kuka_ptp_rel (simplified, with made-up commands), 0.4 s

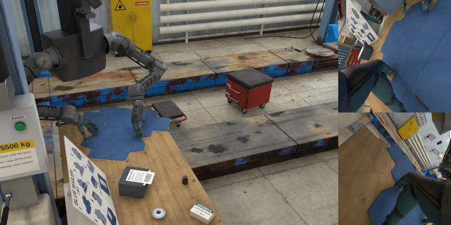R joints 17 68 -41 126 92 -61 -99, 353 -191 841, 37 19 -91, -62 78 -9, 96, tips 15 -12 123, 22 101 125, 4 106 125, -13 107 122. L joints 50 36 -72 111 36 -67 0, 501 59 845, 28 31 -91, -44 88 16, 96, tips 15 12 123, 21 -99 126, 4 -107 125, -13 -107 122. Torso joints 336. Base. Camera 1708 -960 1879, -60 62 -51, 71 70 1

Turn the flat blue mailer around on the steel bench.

R: PTP_REL {A1 3.57, A2 -5.22, A3 -1.07, A4 -3.24, A5 -2.97, A6 -2.67, A7 2.77}
R: SET_index({index_x -1.6, index_y -2.5, index_z 0.7})
L: PTP_REL {A1 -0.73, A2 8.86, A3 0.16, A4 5.47, A5 1.95, A6 1.70, A7 -0.98}
L: SET_index({index_x -0.1, index_y -2.0, index_z -0.6})
